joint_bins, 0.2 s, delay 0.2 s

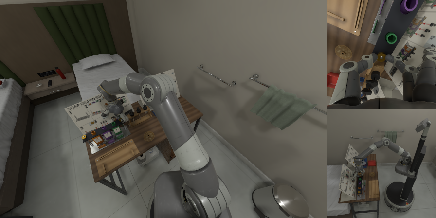R joints -24 48 26 75 -42 72 -18, 567 426 144, 0 1 -100, 63 78 1, 21, tips 0 -23 175, 30 115 165, 0 21 177, -30 115 164. Torso joints 760. Base. Camera 19 150 823, 67 -6 -74, -8 -100 0

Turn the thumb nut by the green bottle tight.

121 127 117 128 137 126 178 9 128 128 128 128 127 129 128 128 128 128 124 131 128 128 128 128
